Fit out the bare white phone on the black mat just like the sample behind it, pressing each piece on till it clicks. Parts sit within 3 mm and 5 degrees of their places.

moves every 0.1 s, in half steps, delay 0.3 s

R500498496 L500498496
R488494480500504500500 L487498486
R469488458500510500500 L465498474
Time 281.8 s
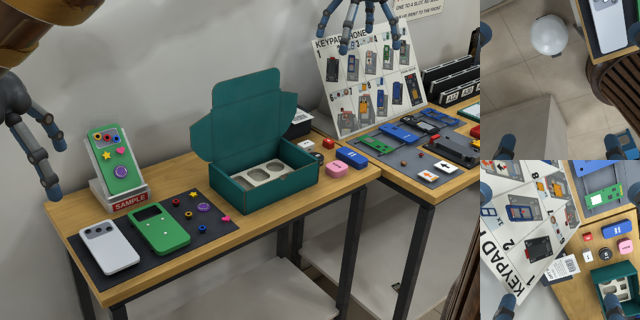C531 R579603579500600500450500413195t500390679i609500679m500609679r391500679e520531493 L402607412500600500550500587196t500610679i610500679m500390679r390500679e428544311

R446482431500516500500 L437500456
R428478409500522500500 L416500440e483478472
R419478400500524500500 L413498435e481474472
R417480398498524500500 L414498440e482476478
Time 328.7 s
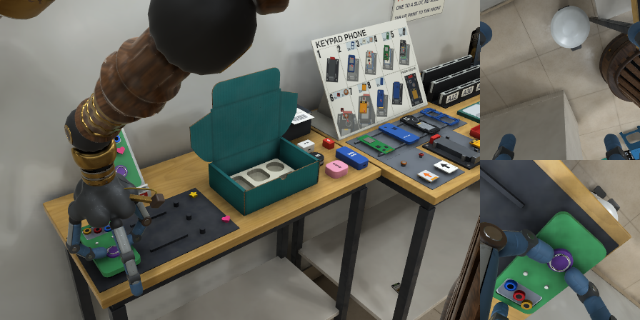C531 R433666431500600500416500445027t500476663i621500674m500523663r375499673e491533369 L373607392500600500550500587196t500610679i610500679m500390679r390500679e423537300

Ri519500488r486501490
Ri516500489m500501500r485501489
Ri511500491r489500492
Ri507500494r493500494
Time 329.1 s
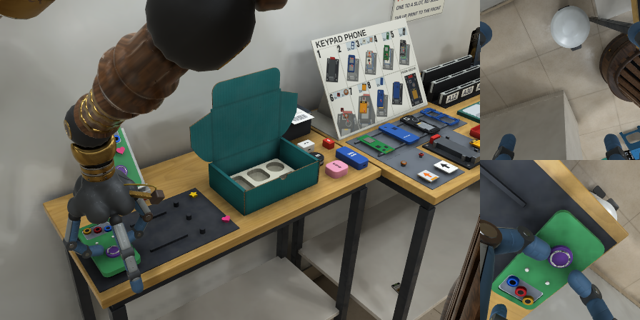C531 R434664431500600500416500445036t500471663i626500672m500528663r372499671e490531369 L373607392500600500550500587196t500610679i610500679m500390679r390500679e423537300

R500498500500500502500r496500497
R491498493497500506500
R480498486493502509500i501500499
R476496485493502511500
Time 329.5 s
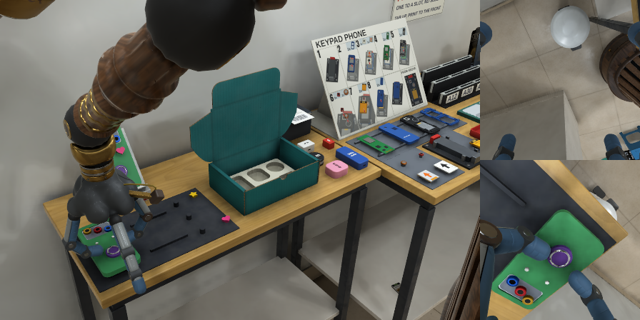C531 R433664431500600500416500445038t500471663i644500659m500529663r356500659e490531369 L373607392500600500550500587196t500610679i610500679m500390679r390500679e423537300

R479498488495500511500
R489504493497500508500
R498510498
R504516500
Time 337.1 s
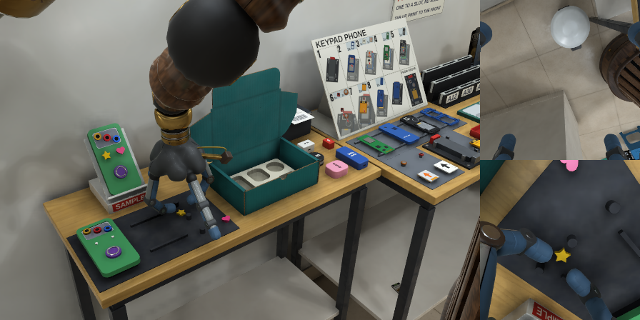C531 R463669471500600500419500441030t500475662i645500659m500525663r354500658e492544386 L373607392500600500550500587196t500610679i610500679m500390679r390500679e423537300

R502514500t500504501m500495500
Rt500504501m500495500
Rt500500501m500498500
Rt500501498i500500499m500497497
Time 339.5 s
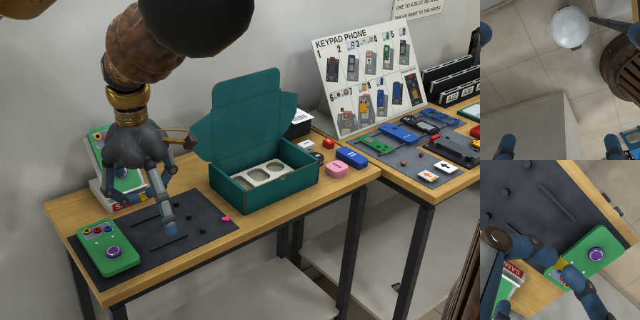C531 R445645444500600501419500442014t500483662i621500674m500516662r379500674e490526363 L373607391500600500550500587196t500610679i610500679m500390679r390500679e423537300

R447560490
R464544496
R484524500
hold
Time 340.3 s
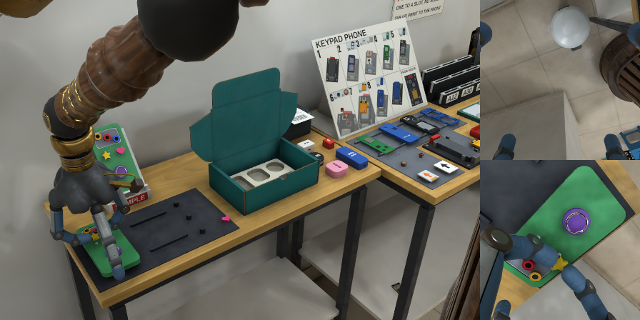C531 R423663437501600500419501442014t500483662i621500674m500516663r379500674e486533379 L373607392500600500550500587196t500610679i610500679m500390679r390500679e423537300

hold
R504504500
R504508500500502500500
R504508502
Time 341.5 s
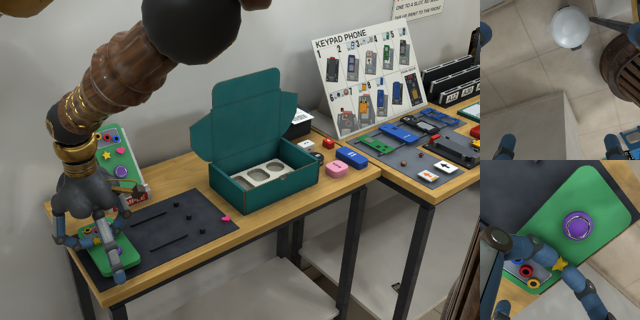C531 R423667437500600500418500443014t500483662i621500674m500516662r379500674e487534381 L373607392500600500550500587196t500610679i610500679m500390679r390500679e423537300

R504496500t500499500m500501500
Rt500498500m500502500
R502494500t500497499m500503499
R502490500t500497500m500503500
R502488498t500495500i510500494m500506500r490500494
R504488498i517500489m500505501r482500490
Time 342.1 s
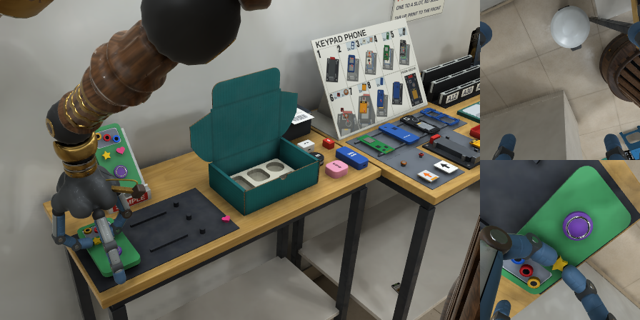C531 R423667437500600500418500443017t500481663i621500674m500518662r379500674e487534381 L373607392500600500550500587196t500610679i610500679m500390679r390500679e423537300

Ri519500488r482500489
Ri515500490r486500490
Ri509500493
Rr492500493
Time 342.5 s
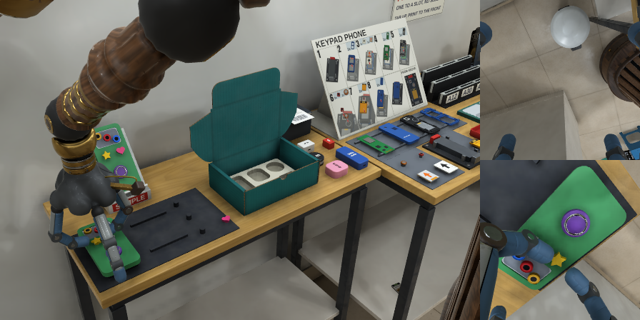C531 R423664437500600500418500443027t500476662i633500667m500523662r365500667e487533379 L373607392500600500550500587196t500610679i610500679m500390679r390500679e423537300

R500498500500502502500i503500497r495500496
R492498497497502506500r495500496
R483496492493500511500r498500498
R479494490491500511500i504500496
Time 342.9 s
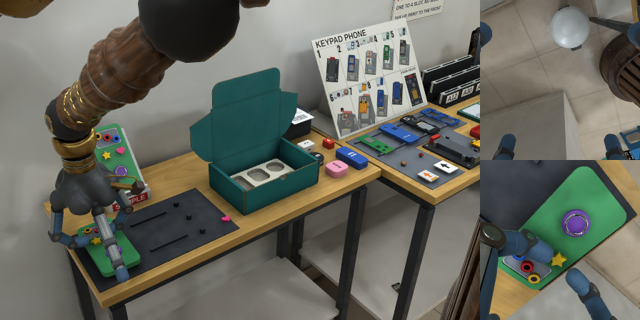C531 R423665437500600500418500443028t500476662i643500660m500524663r358500662e486533379 L373607392500600500550500587196t500610679i610500679m500390679r390500679e423537300

R481494490493500511500
R491500495r497500497
R500508498r497500497
R504516500
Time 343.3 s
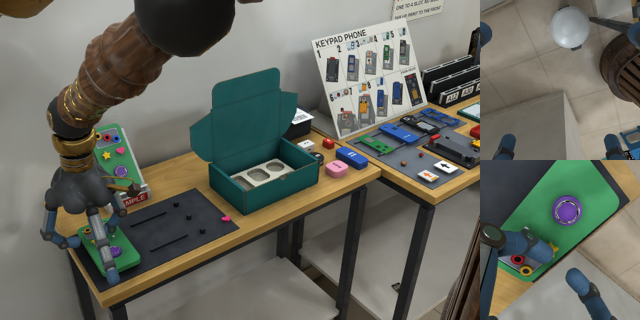C531 R419664435493600495418492443028t500476662i643500660m500524663r356500660e485532380 L373607392500600500550500587196t500610679i610500679m500390679r390500679e423537300

R504520500
R504526500t500498503e507524527
R502528498t500496506r496500496
R500526498498500502500t500494508
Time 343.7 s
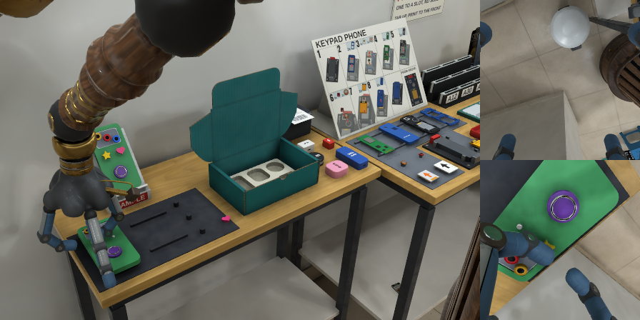C531 R418666435492599495418490443025t500479659i643500660m500524663r357500660e485532381 L373607391500600500550500587196t500610679i610500679m500390679r390500679e423537300

Rt500492510
Rt500490512
Rt500489513
R498518496t500483515m500505500
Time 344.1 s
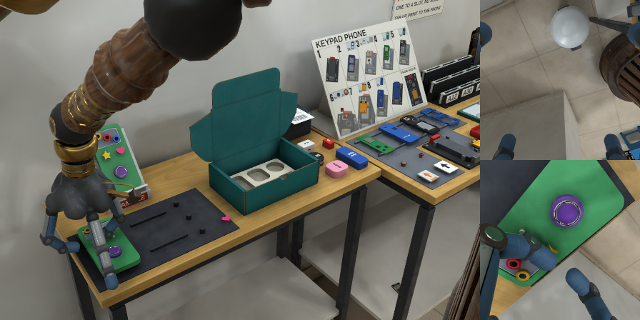C531 R419667435492600495418491444023t500482655i643500660m500524663r356500660e486534383 L373607392500600500550500587196t500610679i610500679m500390679r390500679e423537300

R500504496t500480516
R500490498t500479516
R506486501t500480513
R516482504498502502500
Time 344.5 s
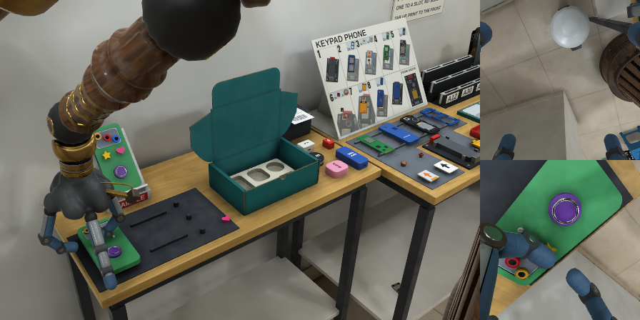C531 R418667435493600495418491444028t500479658i643500660m500526663r356500660e486534383 L373607391500600500550500587196t500610679i610500679m500390679r390500679e423537300

R536478502498504502500
R557474497496508500500t500494502
R585476494496510498500t500507495e511490457
R606482492495512495500t500512492e520494452
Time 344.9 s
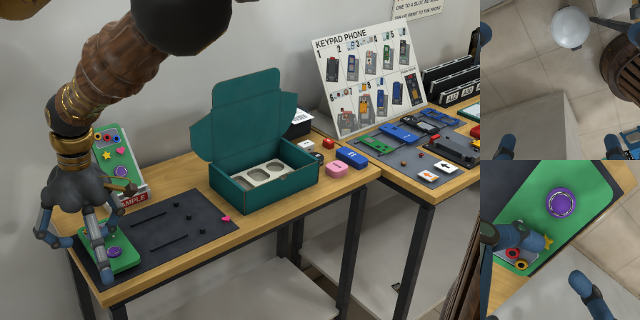C531 R418662434492600494418490444048t500461671i643500660m500529663r356500660e485531379 L372607391500600500550500587196t500610679i610500679m500390679r390500679e423537300

R616490491495514493500t500511492
R618494492495514491500t500506497
R618500492495514491500
R618502492495514491500t500501500e517504476
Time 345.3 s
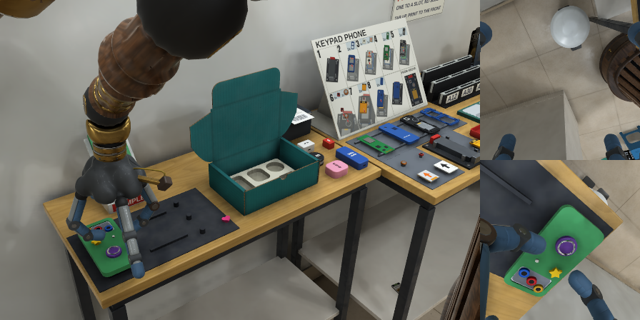C531 R438658433493599492413490452042t500467666i643500660m500529663r356500660e488528368 L373607391500600500550500587196t500610679i610500679m500390679r390500679e423537300

R618502492495514491500t500501499e519508478
R618504492495514493500e518508482
R618508492495514493500t500500499e516508488
R618510492495514491500e513512493
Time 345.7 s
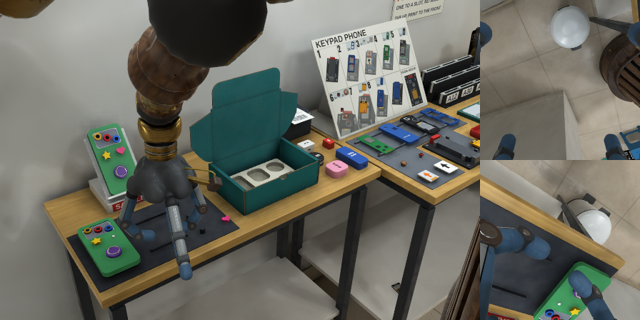C531 R463658432497599489408493462038t500471664i643500660m500529663r356500660e493527360 L373607392500600500550500587196t500610679i610500679m500390679r390500679e423537300

R612512493497514492500e513514495
R601514494497512494500e512516499
R581514495497510494500e509516505
R559510497496508496500e505512505
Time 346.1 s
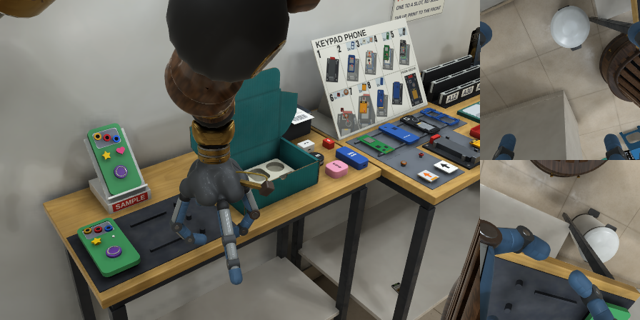C531 R489660430500599487404497472038t500471663i643500660m500529663r356500660e497529356 L373607391500600500550500587196t500610679i610500679m500390679r390500679e423537300

R532504498
R512502499500500498500
R502500500500500498500
hold
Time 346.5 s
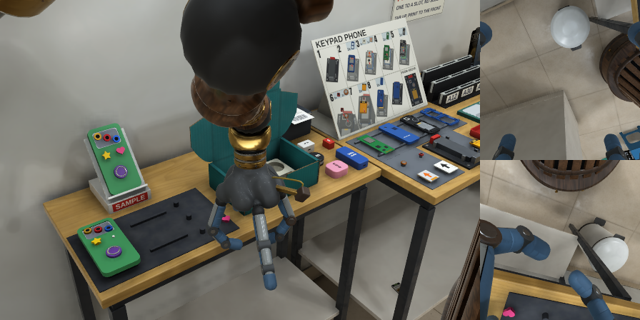C531 R505662430502599485402499479038t500471663i643500660m500529663r356500660e500532355 L373607392500600500550500587196t500610679i610500679m500390679r390500679e423537300

hold
hold
R488504499
R474508497
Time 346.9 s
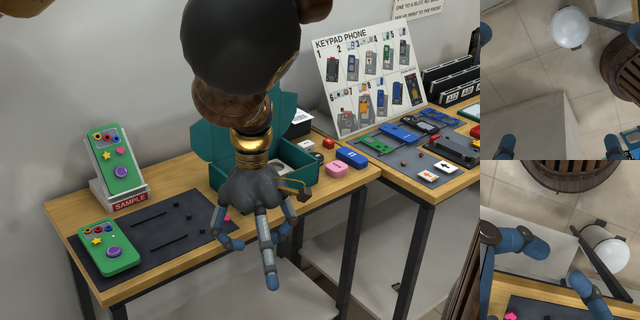C531 R505662429503599485402500479038t500471663i643500660m500529663r356500660e500532355 L372607391500600500550500587196t500610679i610500679m500390679r390500679e423537300

R468512498
R472516499
R484518498
R496516500
R502514500e505512507
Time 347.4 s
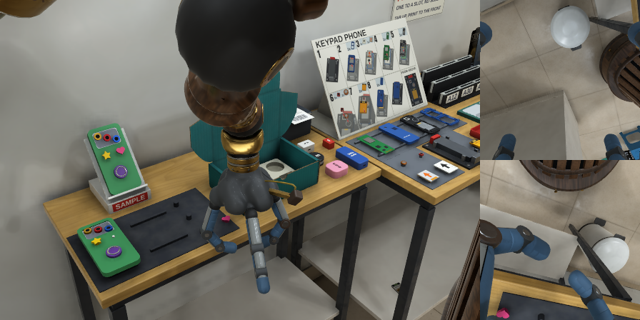C531 R500664429503599485402500479038t500471663i643500660m500529663r356500660e499532357 L373607392500600500550500587196t500610679i610500679m500390679r390500679e423537300

R502514498r498500498e505512505
R495510493r498500498e502504504
R489504489r498500498e496498504
R486502484e493496505
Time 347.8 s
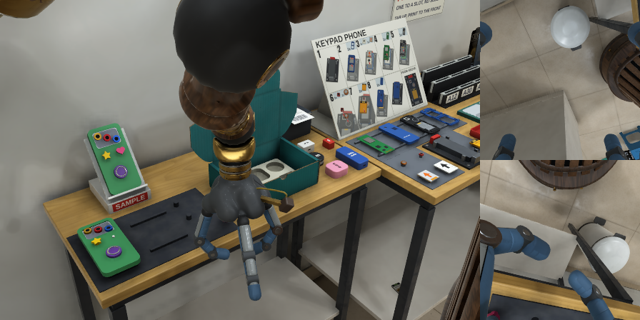C531 R497667429504599485402500479038t500471663i643500660m500529663r356500660e499533358 L372607392500600500550500587196t500610679i610500679m500390679r390500679e423537300

R485502486r496500496
R491502491r499500499
Rr499501499
Rr499501499
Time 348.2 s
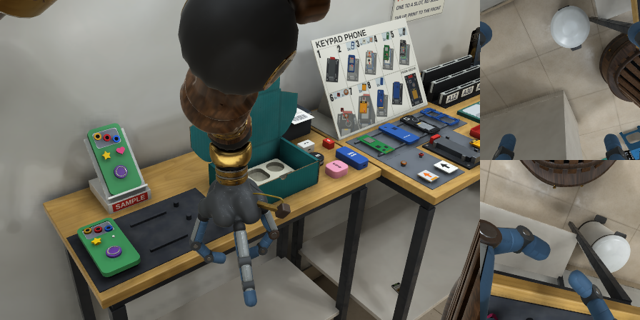C531 R495669427503599487402500480038t500471663i643500660m500529663r354500657e499533356 L373607391500600500550500587196t500610679i610500679m500390679r390500679e423537300

hold
Rr499500498
hold
R502500498
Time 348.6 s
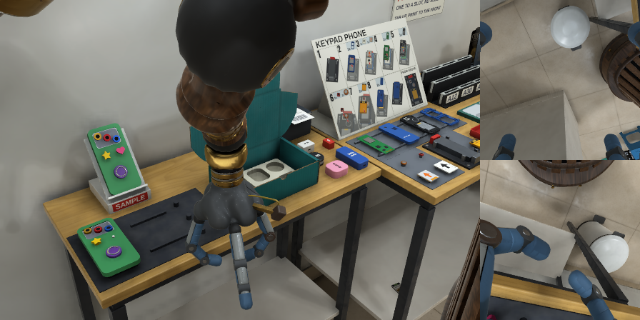C531 R494669426503599486402500479038t500471663i643500660m500529663r352500656e499532356 L373607392500600500550500587196t500610679i610500679m500390679r390500679e423537300

R500496496r501500500
R497490494r501500500
R499484494r500500499
R500482500496496500500r496500495
R501478512500482502500r495500495
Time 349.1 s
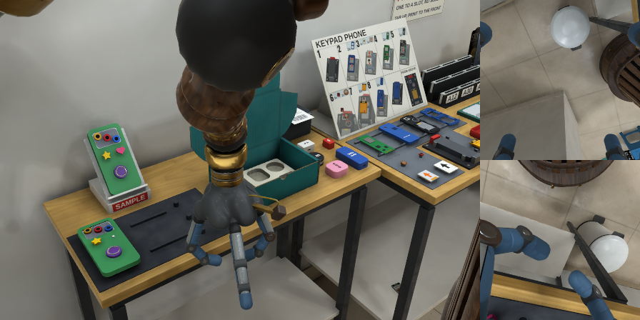C531 R493668425503599486402500479038t500471663i643500660m500529663r354500657e499532356 L373607392500600500550500587196t500610679i610500679m500390679r390500679e423537300

R499474526503464506500r495500495e521518488
R497478546503446508500e537540494
R495486562505434511500e543556509
R494494570507432511500e546564519
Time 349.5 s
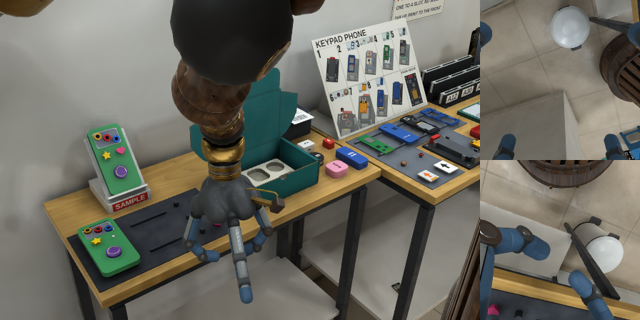C531 R492665426503599486404500473038t500471663i643500660m500529663r357500660e499530355 L372607392500600500550500587196t500610679i610500679m500390679r390500679e423537300

R492502572507430509500e549570526
R492508570507430509500e550572534
R492514568507432507500e552570540
R493518564507434507500e553566544
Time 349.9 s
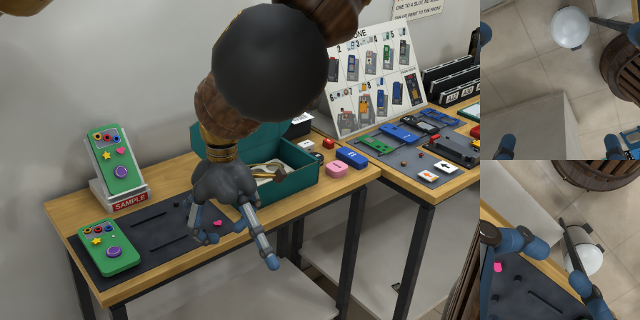C531 R491661438503600491426495433038t500471663i643500660m500529663r358500661e508541355 L373607391500600500550500587196t500610679i610500679m500390679r390500679e423537300

R493522558507438507500e553560546
R497520546505450505500e544546541
R498516532504464502500e531532532
R500510514504482502500
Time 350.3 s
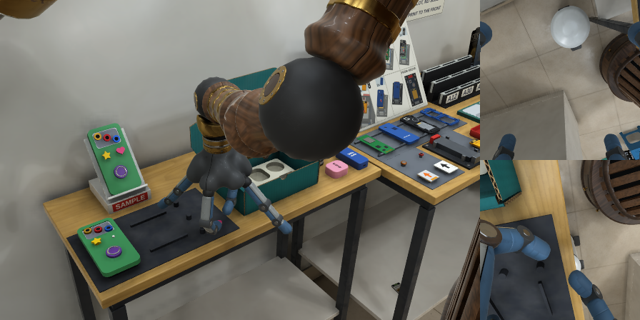C531 R488664453502600497472497404038t500471663i643500660m500529663r358500661e520556364 L373607392500600500550500587196t500610679i610500679m500390679r390500679e423537300

R502504504
R502500500
hold
Rt500503500i503500497m500497500r496500497
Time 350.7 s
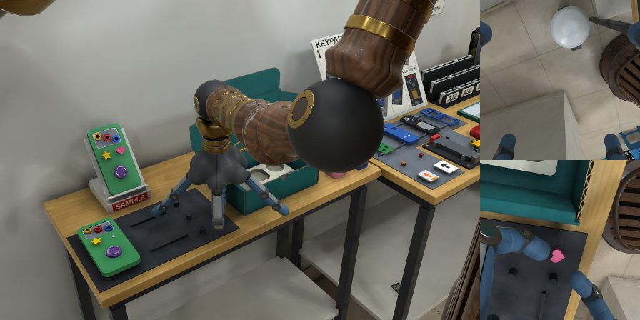C531 R486668460501600500501500400038t500471663i643500660m500529663r358500661e527564370 L373607392500600500550500587196t500610679i610500679m500390679r390500679e423537300

R500502500500504502500t500505500m500495500
R496508498500506502500t500505500m500495500
R498514498t500505500i503500497m500495500
R500518498500502500500t500505500m500495500
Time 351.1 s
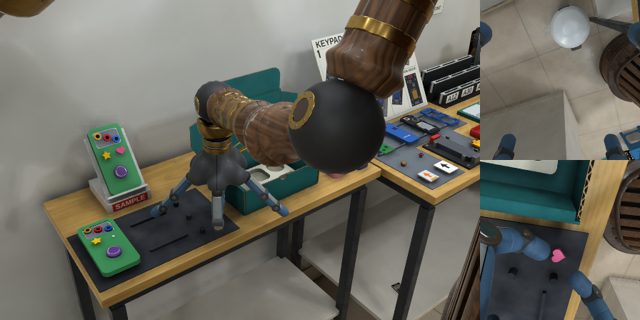C531 R486668460500600500500500400037t500472663i643500660m500528663r357500661e527564370 L373607391500600500550500587196t500610679i610500679m500390679r390500679e423537300

R502516500t500505500m500495500
R502512500t500505500m500495500
R502506500t500505500m500495500
Rt500505500m500495500
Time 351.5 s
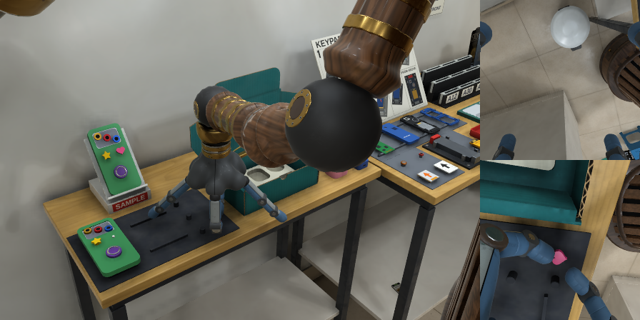C531 R485671460500600500497500400024t500478663i642500661m500522663r354500658e526564371 L373607392500600500550500587196t500610679i610500679m500390679r390500679e423537300

Rt500505500m500495500
Rt500501500m500499499
Rt500502497i503500497m500496496r502500502
Rt500503497i498500501m500494495r507500506
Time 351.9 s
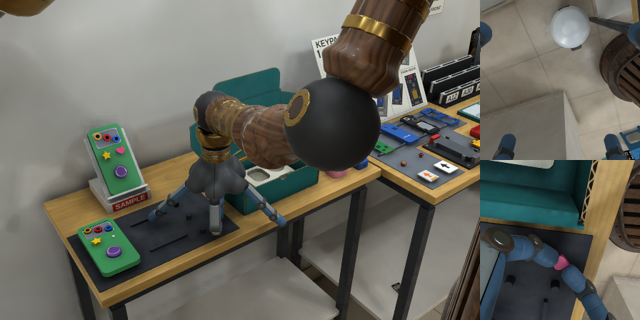C531 R485673460500600500497500400012t500485663i642500661m500516663r354500658e526564371 L373607392500600500550500587196t500610679i610500679m500390679r390500679e423537300

Ri495500504
Ri495500504r508500506
Ri497500502r508500506
R504492500r508500506
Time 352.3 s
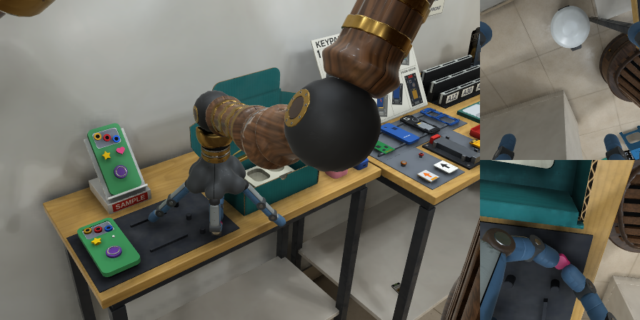C531 R485673460500600500497500400011t500485663i640500663m500516663r356500659e526564371 L373607392500600500550500587196t500610679i610500679m500390679r390500679e423537300

R500482500r508500505e498500500
R486466496498502500500i502500499r507500504e490494497
R469454490t500504497r505500503e479486491
R438454481500504500500r506500503e467476492
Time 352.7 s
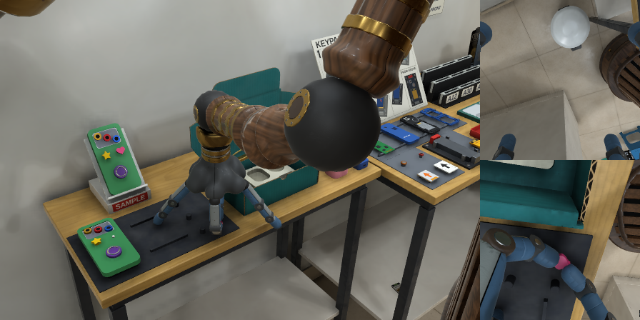C531 R485672460500600500497500400011t500485663i630500670m500516663r366500667e526564371 L373607392500600500550500587196t500610679i610500679m500390679r390500679e423537300

R412460474500506500500r506500503e456472497
R399472470500506500500e451470506
R395482470500504500500e448470512
R393488469500504500500e448470516
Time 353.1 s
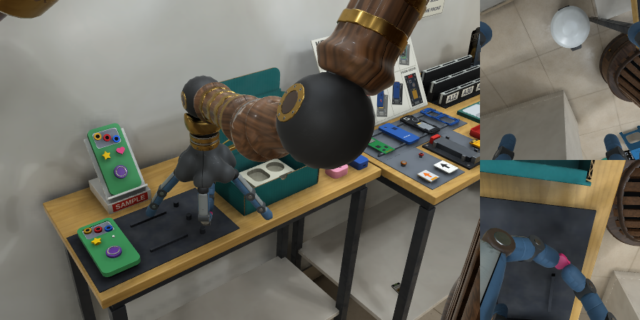C531 R480665458500600500495500400011t500485663i631500669m501516663r373500671e522561369 L373607392500600500550500587196t500610679i610500679m500390679r390500679e423537300

R397494470502506500500e449472522
R399502470502506502500e450474528
R407508473500504502500e454478535
R430514478500504502500
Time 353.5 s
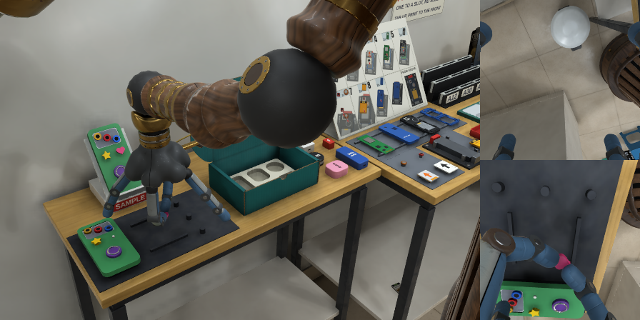C531 R454659450501600500491500400011t500485663i632500669m501516663r378500674e511554370 L372607391500600500550500587196t500610679i610500679m500390679r390500679e423537300

R455518485
R479512493
hold
hold
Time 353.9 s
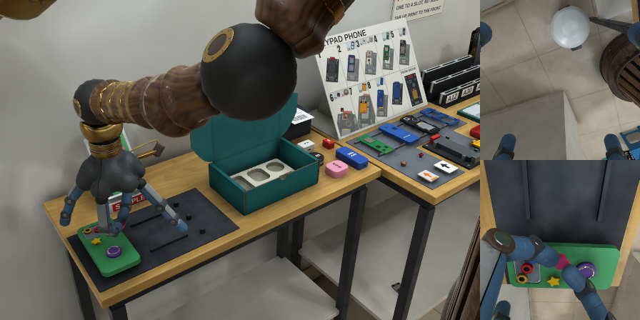C531 R434661444501600500487500401011t500485663i632500669m501516663r378500674e502549376 L372607392500600500550500587196t500610679i610500679m500390679r390500679e423538300

hold
hold
hold
R502504504
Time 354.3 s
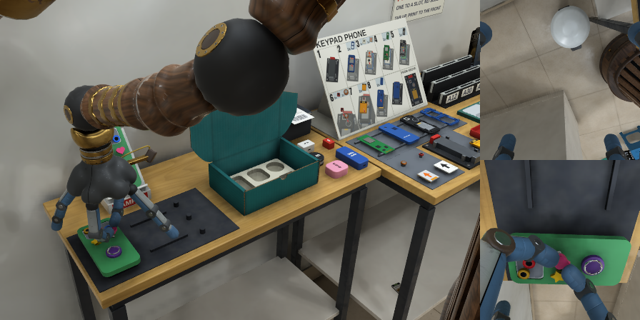C531 R431663443501600500487500401011t500485663i632500669m501516663r378500674e501549378 L373607392500600500550500587196t500610679i610500679m500390679r390500679e423538300

R501508506
R501510506
R502510502
R502508500
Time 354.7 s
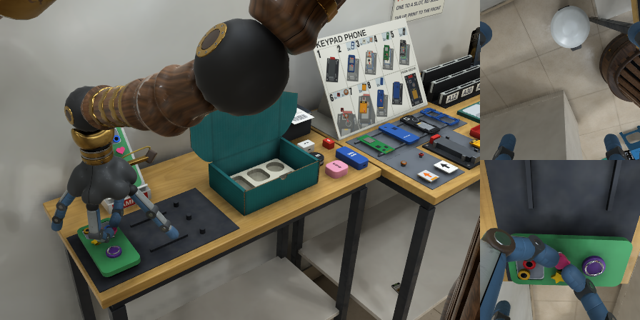C531 R430663443500600500487500401011t500485663i632500669m501516663r378500674e500549378 L373607392500600500550500587196t500610679i610500679m500390679r390500679e423538300

R504506500
hold
R504500500m498495497r501500501
hold
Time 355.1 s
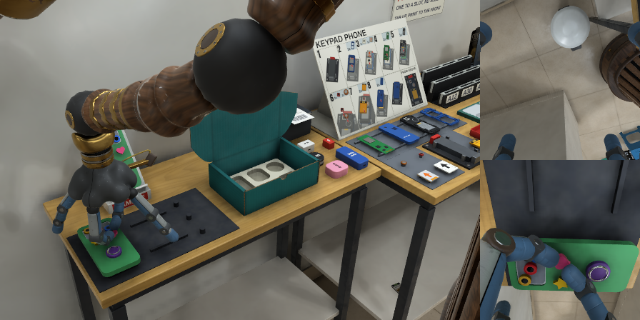C531 R430666444500600500487500401011t500485663i632500669m501516663r378500674e500549380 L373607392500600500550500587196t500610679i610500679m500390679r390500679e423538300

hold
Rt500502499m499497499
R502498500t500499500m501500500r499500499
Rm500501500
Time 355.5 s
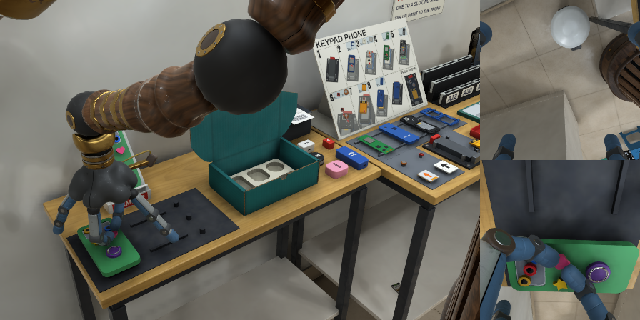C531 R430666444500600500487500401011t500485663i632500669m500516663r379500675e500550380 L373607391500600500550500587196t500610679i610500679m500390679r390500679e423538300

R502498500t500498500m500502500
R504494500t500497500m500503500
R504490500t500493500i506500496m500507500r490500494
R502488500t500493500i508500493m500507500r485500491
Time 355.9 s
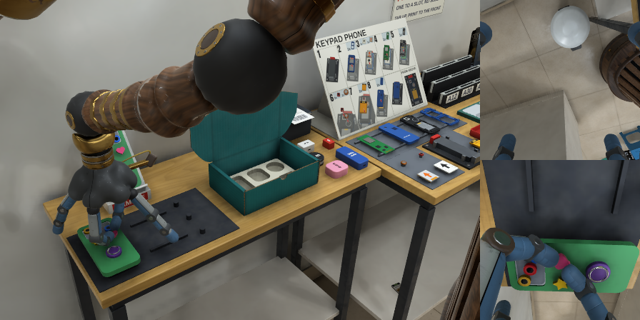C531 R430666444500600500487500401012t500485663i632500669m500516663r378500674e500550380 L373607392500600500550500587196t500610679i610500679m500390679r390500679e423538300

R502488500i510500492m500505500r485500490
Ri509500492r487500491
R504496500t500499500i509500493r490500492
Ri505500496
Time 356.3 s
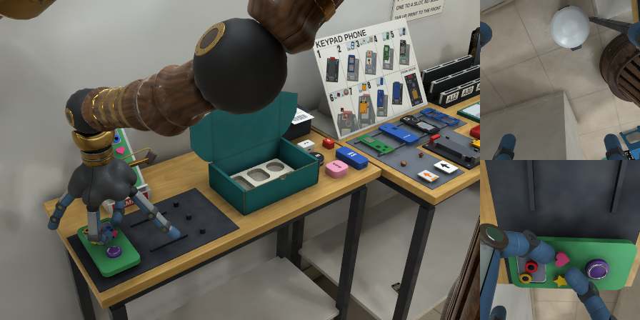C531 R430665444500600500487500401024t500478663i636500666m500522663r370500669e500549380 L373607392500600500550500587196t500610679i610500679m500390679r390500679e423538300

Ri505500496r496500497
Rt500498500m500503500
R502492498500508500500t500495500m500505500
R504486496500516500500t500496500
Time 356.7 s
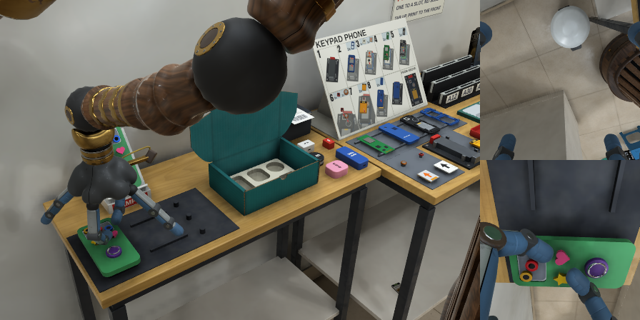C531 R430664444500600500487500401029t500476663i643500660m500524663r356500659e500549379 L373607392500600500550500587196t500610679i610500679m500390679r390500679e423538300

R505486495500516500500i502500498
R507490495500514500500
hold
R502498498500502500500i503500497
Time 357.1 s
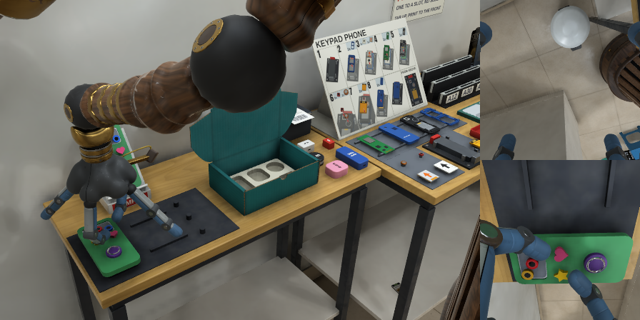C531 R430662443500600500479500402037t500472663i644500659m500528663r354500658e499548378 L373607392500600500550500587196t500610679i610500679m500390679r390500679e423538300

hold
hold
R504506502500500502500t500503500i502500498m500497500
R502516504t500505500m500495500
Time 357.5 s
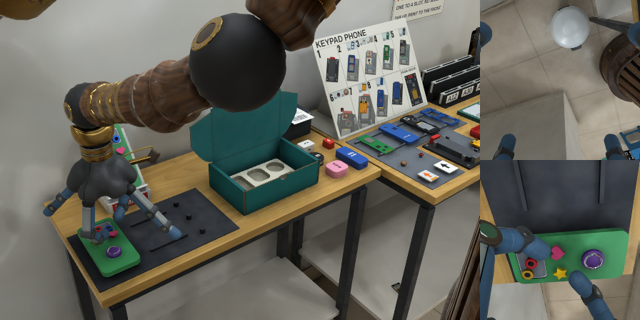C531 R431661442500600500474500403038t500471663i644500660m500529663r354500658e499547376 L373607392500600500550500587196t500610679i610500679m500390679r390500679e423538300

R502522504t500505500m500495500
R504518502t500505500m500494500
R504510500t500505500m500494500
Rt500505500m500494500
